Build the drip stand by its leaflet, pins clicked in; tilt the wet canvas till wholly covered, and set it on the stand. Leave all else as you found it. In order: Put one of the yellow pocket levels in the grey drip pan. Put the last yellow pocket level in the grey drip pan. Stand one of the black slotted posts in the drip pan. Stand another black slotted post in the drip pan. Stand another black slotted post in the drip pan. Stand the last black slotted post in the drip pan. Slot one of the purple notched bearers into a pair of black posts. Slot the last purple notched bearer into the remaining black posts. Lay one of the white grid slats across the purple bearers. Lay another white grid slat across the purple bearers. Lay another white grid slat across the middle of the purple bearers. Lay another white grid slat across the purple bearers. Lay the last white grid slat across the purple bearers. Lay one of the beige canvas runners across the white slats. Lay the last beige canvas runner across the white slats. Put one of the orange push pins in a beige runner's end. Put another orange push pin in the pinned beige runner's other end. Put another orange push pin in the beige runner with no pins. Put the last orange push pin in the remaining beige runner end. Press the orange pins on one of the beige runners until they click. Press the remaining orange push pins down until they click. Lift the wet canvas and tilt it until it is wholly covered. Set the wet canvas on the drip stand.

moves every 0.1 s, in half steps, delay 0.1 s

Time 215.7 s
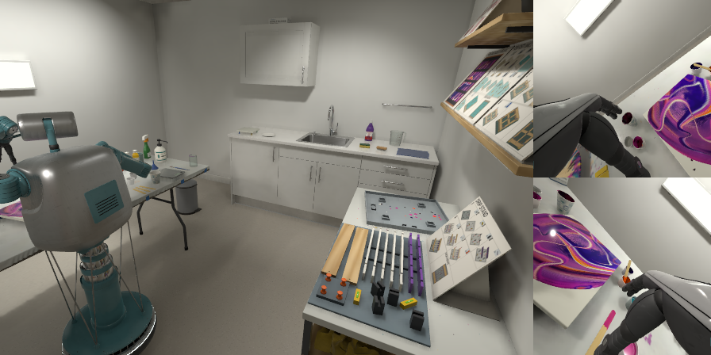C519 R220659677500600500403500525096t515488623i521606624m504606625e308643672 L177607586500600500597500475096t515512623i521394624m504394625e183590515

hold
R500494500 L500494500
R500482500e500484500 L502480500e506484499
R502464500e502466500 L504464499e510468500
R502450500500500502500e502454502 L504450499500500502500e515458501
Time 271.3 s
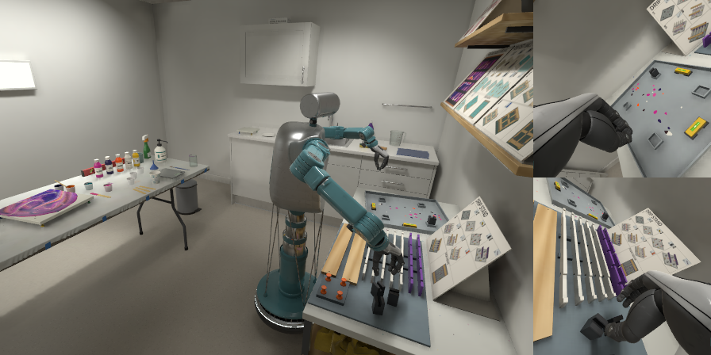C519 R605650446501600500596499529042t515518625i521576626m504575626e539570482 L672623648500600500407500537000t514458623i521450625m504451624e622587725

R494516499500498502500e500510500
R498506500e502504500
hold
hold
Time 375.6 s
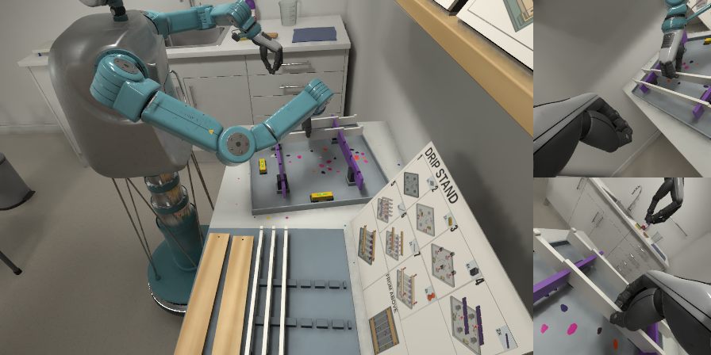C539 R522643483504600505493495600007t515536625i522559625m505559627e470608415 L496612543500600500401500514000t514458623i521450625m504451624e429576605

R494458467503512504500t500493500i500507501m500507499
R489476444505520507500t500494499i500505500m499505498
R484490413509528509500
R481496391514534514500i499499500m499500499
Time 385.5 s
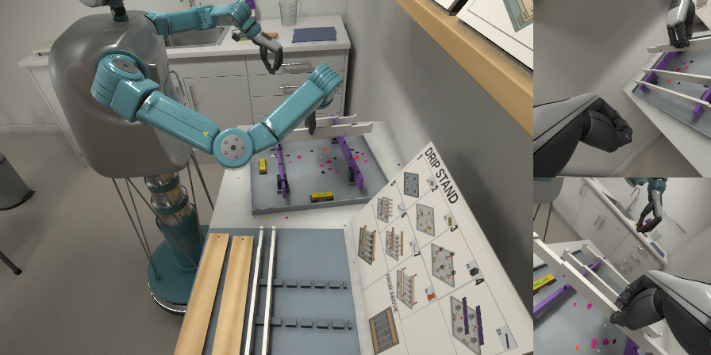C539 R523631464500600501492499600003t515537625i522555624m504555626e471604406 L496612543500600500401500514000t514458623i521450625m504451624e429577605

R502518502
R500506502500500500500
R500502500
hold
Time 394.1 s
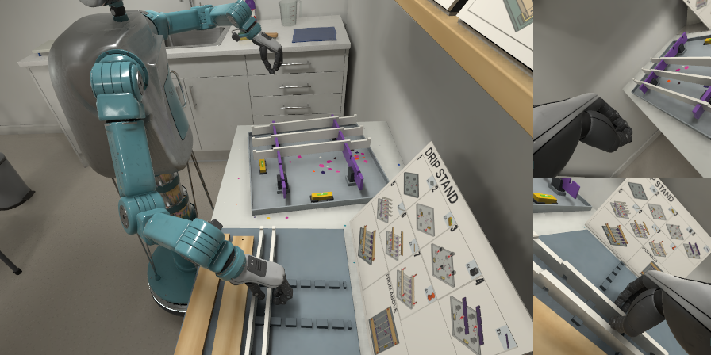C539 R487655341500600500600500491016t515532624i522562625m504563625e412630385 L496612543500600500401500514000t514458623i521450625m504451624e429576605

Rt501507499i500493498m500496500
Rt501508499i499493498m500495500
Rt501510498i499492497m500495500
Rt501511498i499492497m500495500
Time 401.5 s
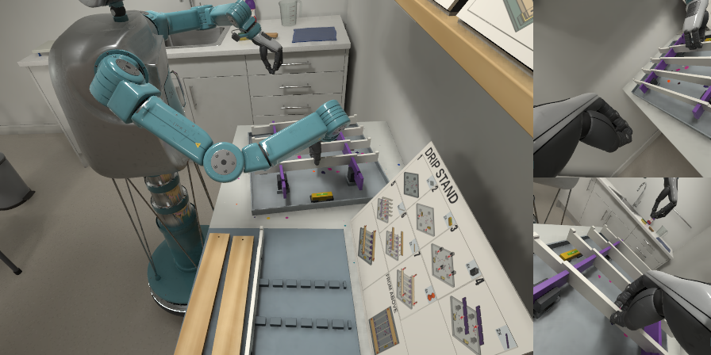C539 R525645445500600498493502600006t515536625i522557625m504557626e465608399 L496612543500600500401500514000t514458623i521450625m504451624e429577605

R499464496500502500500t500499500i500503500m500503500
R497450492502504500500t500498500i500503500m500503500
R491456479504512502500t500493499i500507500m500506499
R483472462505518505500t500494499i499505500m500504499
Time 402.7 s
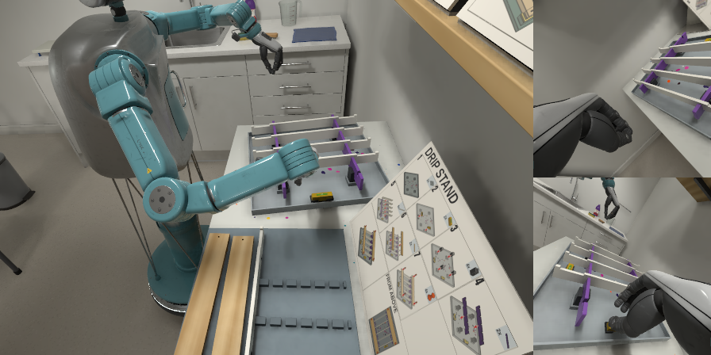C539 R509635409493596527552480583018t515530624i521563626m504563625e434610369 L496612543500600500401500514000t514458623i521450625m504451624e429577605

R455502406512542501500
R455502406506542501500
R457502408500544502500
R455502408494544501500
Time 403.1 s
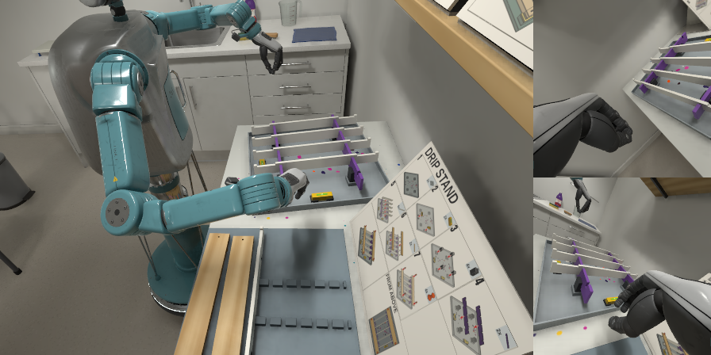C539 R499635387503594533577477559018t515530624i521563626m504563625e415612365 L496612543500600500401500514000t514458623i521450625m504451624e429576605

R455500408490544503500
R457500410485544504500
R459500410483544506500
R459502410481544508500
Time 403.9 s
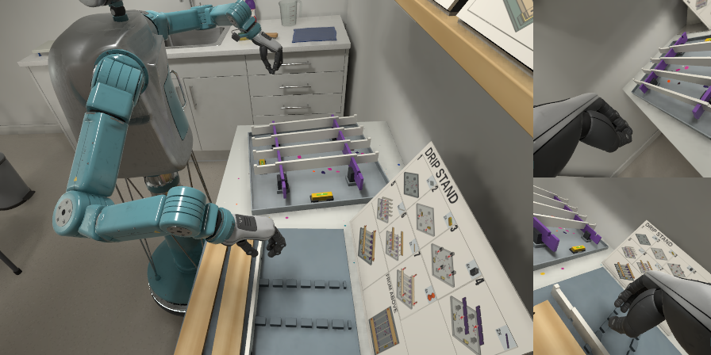C539 R483636351505600506599494509018t515530624i521563626m504563625e393611366 L496612543500600500401500514000t514458623i521450625m504451624e429576605

R473528442489530511500
R481538459493520507500
R489534476496510503500
R495522489
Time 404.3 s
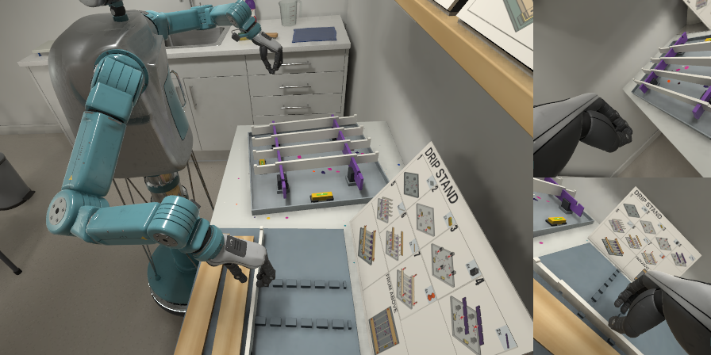C539 R478642342500600500600500493018t515530624i521563626m504563625e390611367 L496612543500600500401500514000t514458623i521450625m504451624e429576605

R500510498500502500500
hold
hold
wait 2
R500514500
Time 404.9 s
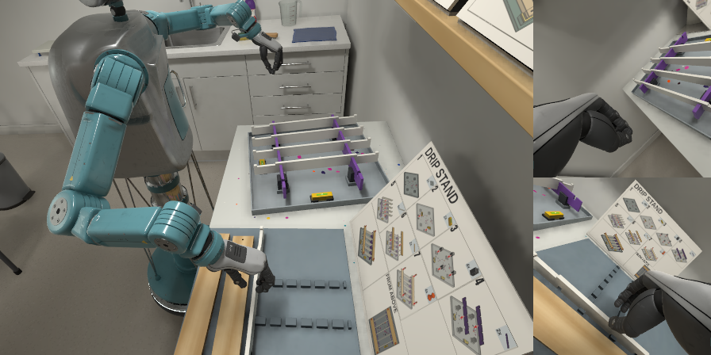C539 R478643341500600500600500492018t515530624i521563626m504563625e390612367 L496612543500600500401500514000t514458623i521450625m504451624e429576605

R502528500498502500500
R502538500
R502540500
R500540500
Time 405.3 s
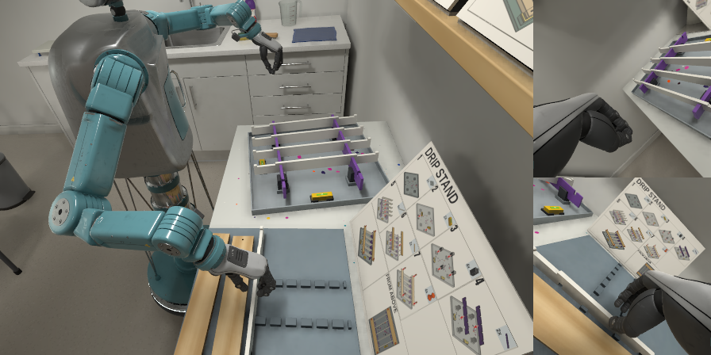C539 R479649341500600500600500492018t515530624i521563626m504563625e390614369 L496612543500600500401500514000t514458623i521450625m504451624e429576605

R500534500
R500518500
hold
hold
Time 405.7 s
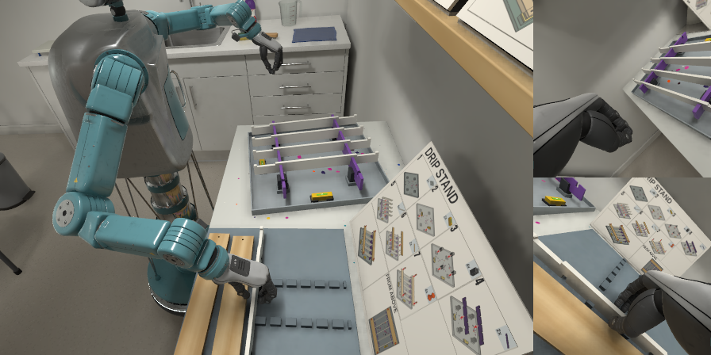C539 R479655341500600500600500492018t515530624i521563626m504563625e390615370 L496612543500600500401500514000t514458623i521450625m504451624e429576605

Rt500506500i500496500m500496500
Ri500493498
Rt500506500i500492498m499496501
Rt501508499i500492497m500496500
Rt501508499i500493498m500495500
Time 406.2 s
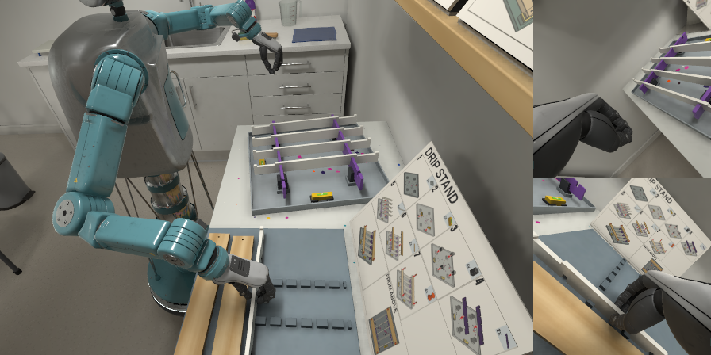C539 R479655341500600500600500492008t515535624i521556624m504559626e390615370 L496612543500600500401500514000t514458623i521450625m504451624e429576605

Rt501509498i499493497
Rt500511497i499492496m500497499
Rt500513496i499492497m500495498
Rm500494497
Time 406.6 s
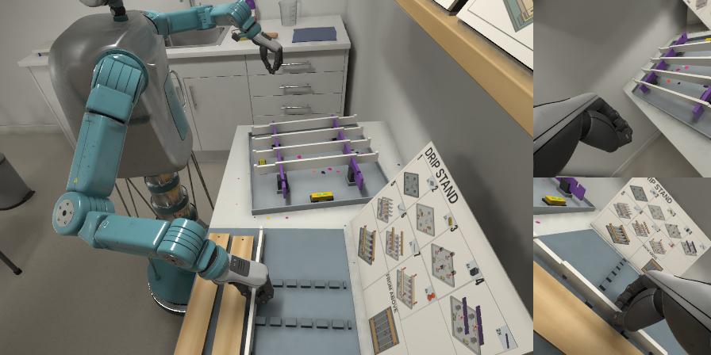C539 R479655341500600500600500492004t515537625i521555624m504556626e390615370 L496612543500600500401500514000t514458623i521450625m504451624e429576605

Rt500514496m500493497
hold
hold
hold
Re507512509
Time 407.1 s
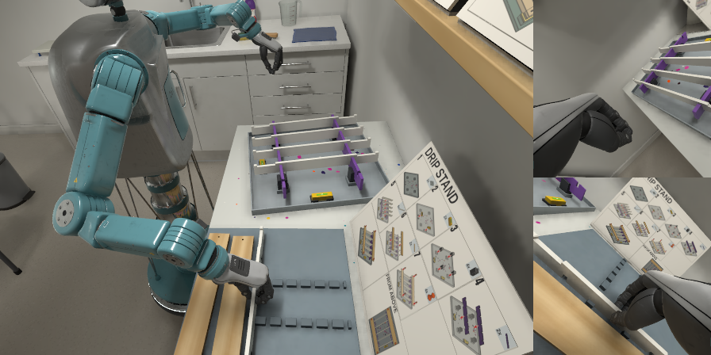C539 R479655341500600500600500492003t515537625i521555624m504556626e390615370 L496612543500600500401500514000t514458623i521450625m504451624e429576605

Re517528522
Re526540531
Re530542534
Re530536532
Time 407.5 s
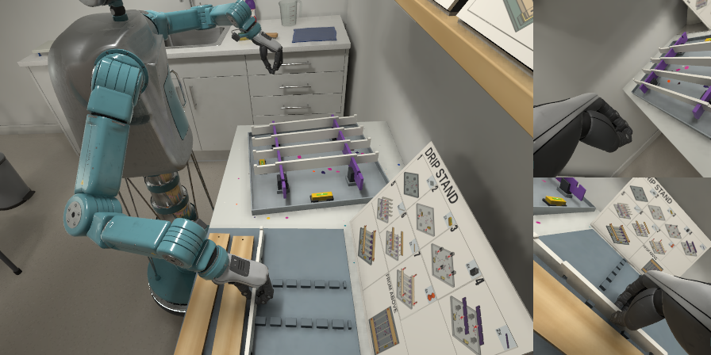C539 R479655341500600500600500492003t515537625i521555624m504556626e394622376 L496612543500600500401500514000t514458623i521450625m504451624e429577605

hold
hold
hold
R502496500
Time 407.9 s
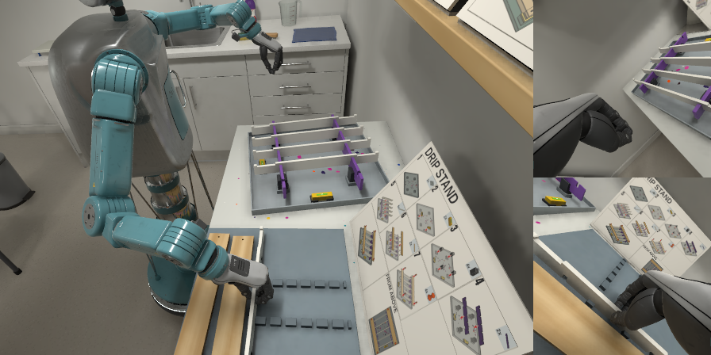C539 R479655341500600500600500492003t515537625i521555624m504556626e396624378 L496612543500600500401500514000t514458623i521450625m504451624e429576605

R502490500
R502470500
R502450500
R510428501
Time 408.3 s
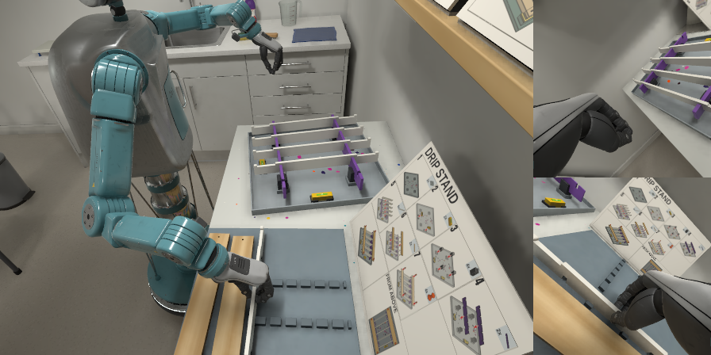C539 R479651341500600499600500492003t514537625i521555624m504555626e397623376 L496612543500600500401500514000t514458623i521450625m504451624e429576605

R522414503
R546404504500498500500
R570404507500496500500
R593404511500492500500
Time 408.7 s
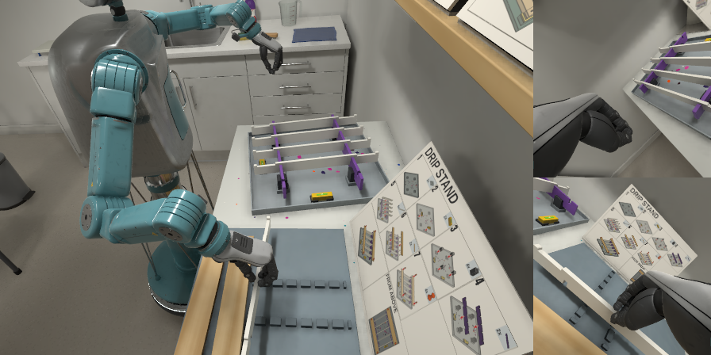C539 R486633342501600499600499492003t514537625i521555624m504555626e406615367 L496612543500600500401500514000t514458623i521450625m504451624e429576605

R608404519500488500500
R619402529500482500500
R617406534500478500500
R591424531500478498500
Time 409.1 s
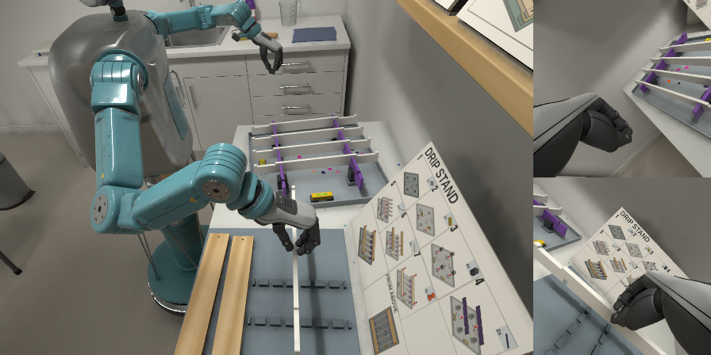C539 R508613347499600499600501503003t514537625i521555624m504555626e426595358 L496612543500600500401500514000t514458623i521450625m504451624e429576605

R561446526500482498500
R547458526502484498500e540448499
R545460524500484498500
R549458526500482498500
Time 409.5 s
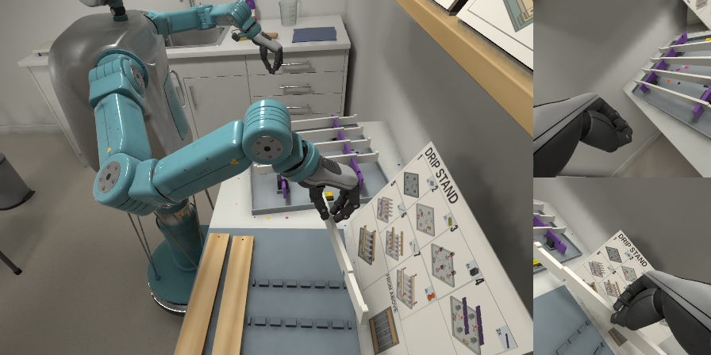C539 R522601353499600499599501517003t514537625i521555624m504555626e435581357 L496612543500600500401500514000t514458623i521450625m504451624e429576605

R548450534500476498500e578490536
R549440544500472498500
R548436552500468498500
R545438560500464498500
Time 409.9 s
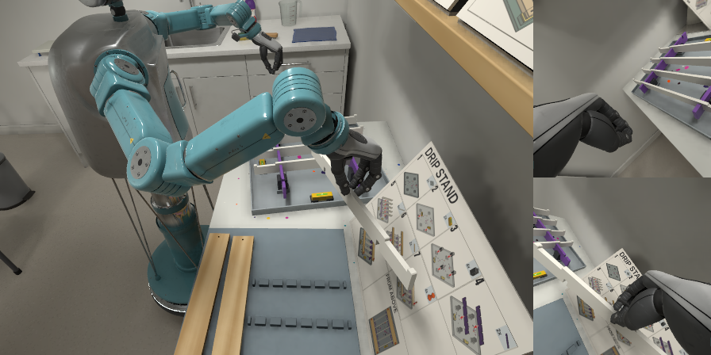C539 R531591360499600500595501533003t514537625i521555624m504555626e452578365 L496612543500600500401500514000t514458623i521450625m504451624e429576605

R540446569500458500500
R531462574498456500500
R521480575498456498500
R511494574500456498500
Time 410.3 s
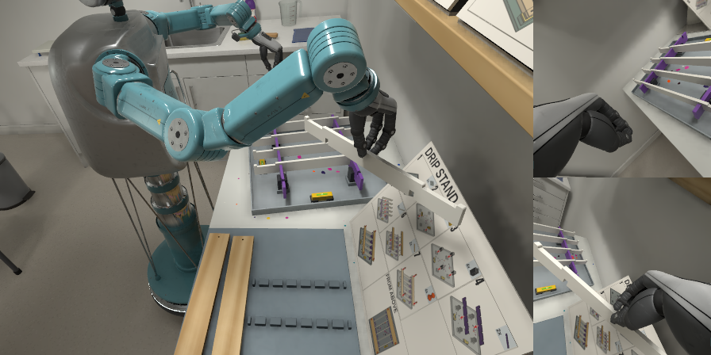C539 R538582374500600499581501559003t514537625i521555624m504555626e464570376 L496612543500600500401500514000t514458623i521450625m504451624e429576605

R505498573500456500500
R499500576500456500500
R494498578500456500500
R487498577500456500500
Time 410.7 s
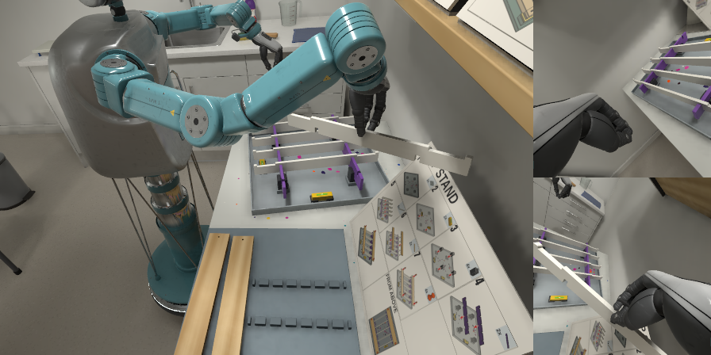C539 R539582390501600499558501581003t514537625i521555624m504555626e470570382 L496612543500600500401500514000t514458623i521450625m504451624e429576605

R483498576500456500500e514500520
R478502578500456502500e508500515
R474504579500456502500e505500511
R470514579500456500500e503506504
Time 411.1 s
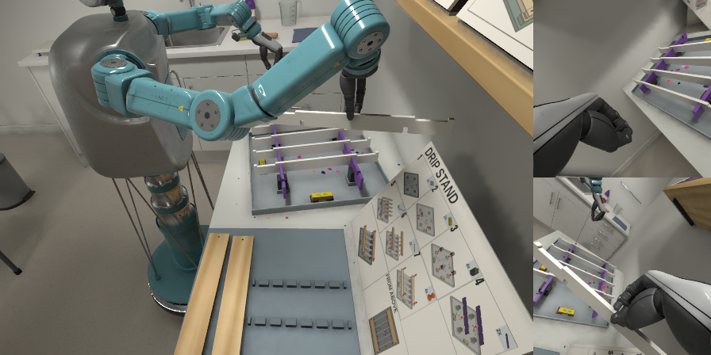C539 R535582406501600498529501596003t514537625i521555624m504555626e472570386 L496612543500600500401500514000t514458623i521450625m504451624e429576605

R468526577502458500500e498514500
R469546569502464502500e493520493
R473564557502470502500
R479580540500478500500
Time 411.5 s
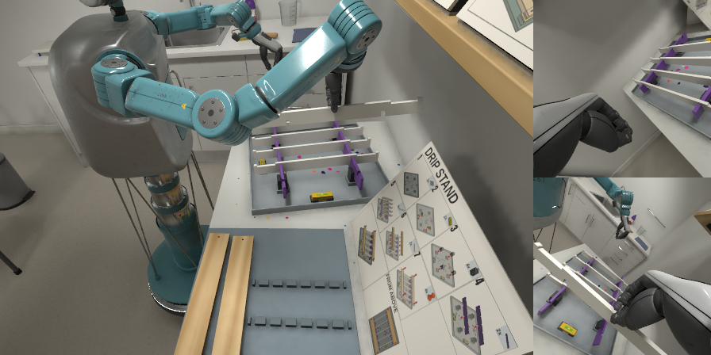C539 R529588421501600498501502600003t514537625i521555624m504555626e471574385 L496612543500600500401500514000t514458623i521450625m504451624e429576605

R487592525500486500500
R494596513502492500500
R497596506
R500594500
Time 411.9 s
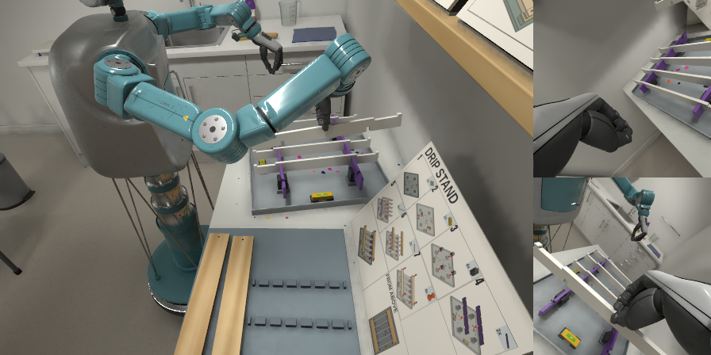C539 R526610426501600499492501600003t514537625i521555624m504555626e468585384 L496612543500600500401500514000t514458623i521450625m504451624e429576605

R500592500
R500588500
R500578500
R500560500
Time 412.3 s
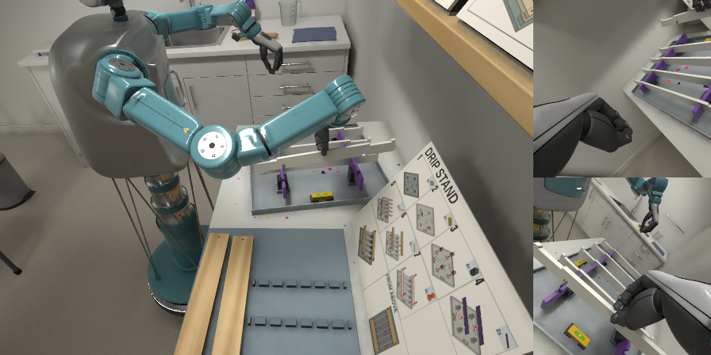C539 R526626426501600499492501600003t514537625i521555624m504555626e465592384 L496612543500600500401500514000t514458623i521450625m504451624e429576605

R500542500e494510499
R500524500
R500510498
hold
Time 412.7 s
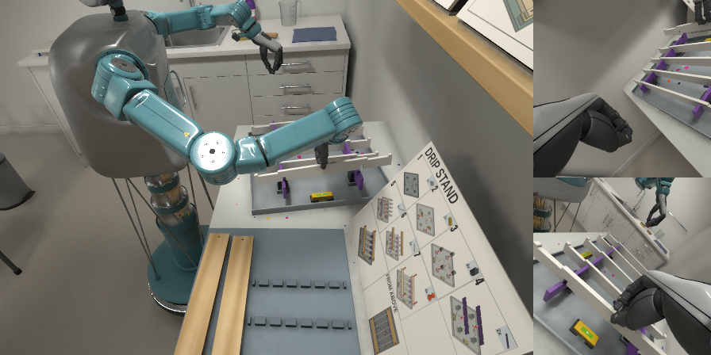C539 R526634426501600499492501600003t514537625i521555624m504555626e465594384 L496612543500600500401500514000t514458623i521450625m504451624e429576605

R500500500
hold
hold
hold
R500494500
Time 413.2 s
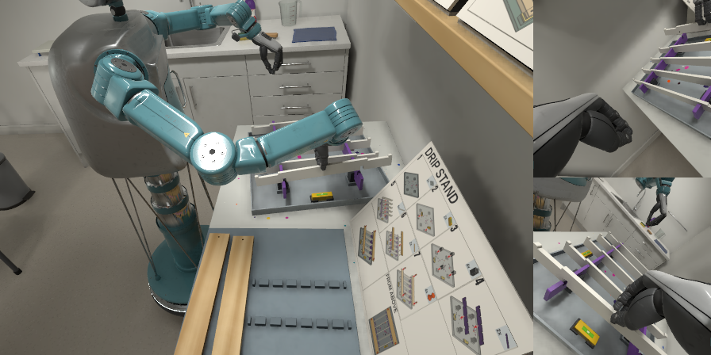C539 R526635426501600499492501600003t514537625i521555624m504555626e464594384 L496612543500600500401500514000t514458623i521450625m504451624e429576605

R500486500
R500474500500500502500
R500468502500500504500
R502476502501498508500
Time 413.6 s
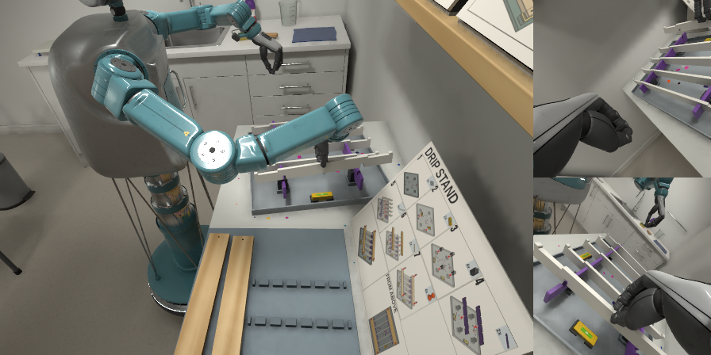C539 R526629426499600499492501600003t514537625i521555624m504555626e465592384 L496612543500600500401500514000t514458623i521450625m504451624e429576605

R500490502503496512500
R500506502501496510500
R500518502501498508500
R500520500
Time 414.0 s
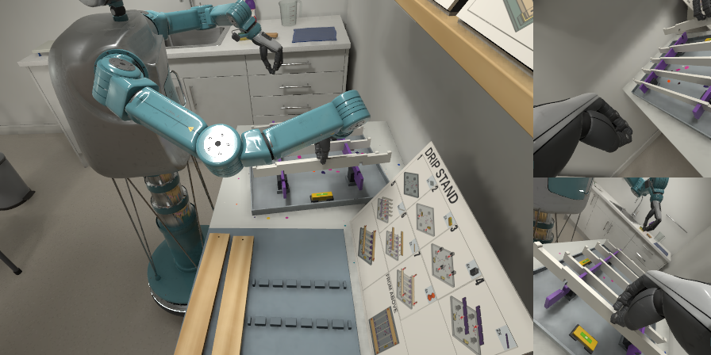C539 R526631426493600500489499599003t514537625i521555624m504555626e468591387 L496612543500600500401500514000t514458623i521450625m504451624e429576605

R502514500
R502508500
R500502500
hold
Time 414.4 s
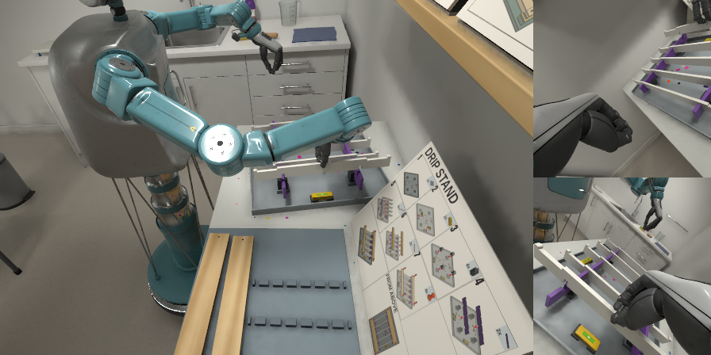C539 R526633426492600500490499599003t514537625i521555624m504555626e468592388 L496612543500600500401500514000t514458623i521450625m504451624e429576605

hold
hold
R500506500498498500500
R500512500
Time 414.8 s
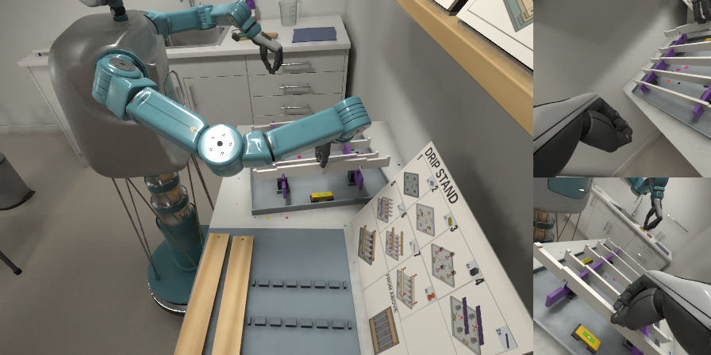C539 R526633426492600500489500599003t514537625i521555624m504555626e468592388 L496612543500600500401500514000t514458623i521450625m504451624e429576605

R500512500500498502500
R500510500
R500510500
R500512500
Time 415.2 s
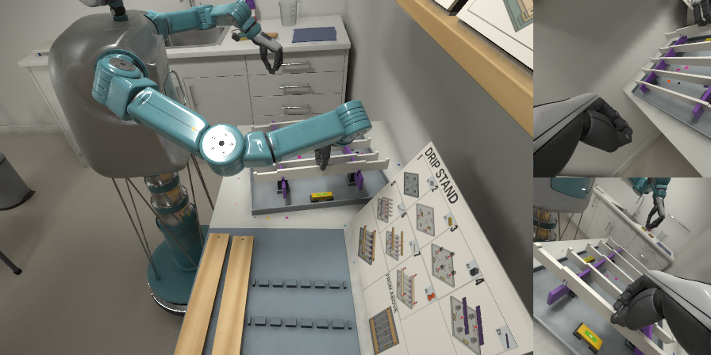C539 R526636426491600499488499599003t514537625i521555624m504555626e469593389 L496612543500600500401500514000t514458623i521450625m504451624e429576605

R500516500
R500520500
R500522500
R500522500
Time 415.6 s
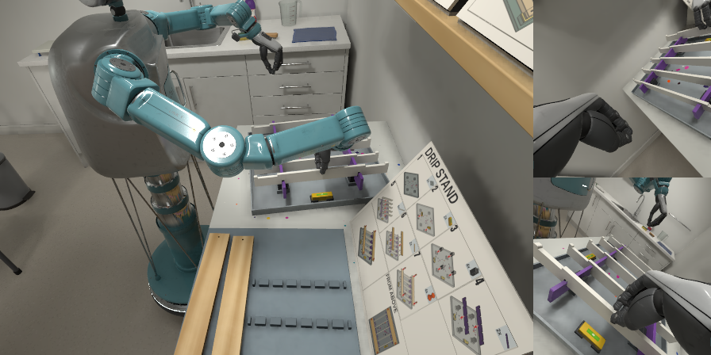C539 R526640426491600499488500599003t514537625i521555624m504555626e468594390 L496612543500600500401500514000t514458623i521450625m504451624e429576605

R500522500
R500520500
R500512500
hold
